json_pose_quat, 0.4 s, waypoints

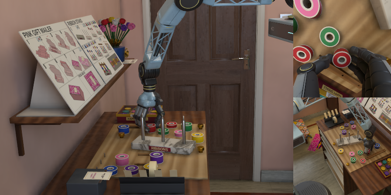R 721 -209 43, 2 2 -100, 88 48 3, 50, tips 0 -39 176, 30 32 178, 0 34 178, -30 31 178. Camera 799 1703 680, -3 -97 -25, -100 5 -4
{"arm": {"position": [0.721, -0.209, 0.043], "rotation": [0.007, 0.511, 0.859, 0.013], "gripper": 0.050, "thumb": [0.000, -0.039, 0.176], "index": [0.030, 0.032, 0.178], "middle": [0.000, 0.034, 0.178], "ring": [-0.030, 0.031, 0.178]}}

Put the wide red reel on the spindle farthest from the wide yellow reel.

{"arm": {"position": [0.729, -0.180, 0.095], "gripper": 0.034, "thumb": [0.000, -0.029, 0.174], "index": [0.030, 0.025, 0.177], "middle": [0.000, 0.024, 0.177], "ring": [-0.030, 0.024, 0.177]}}
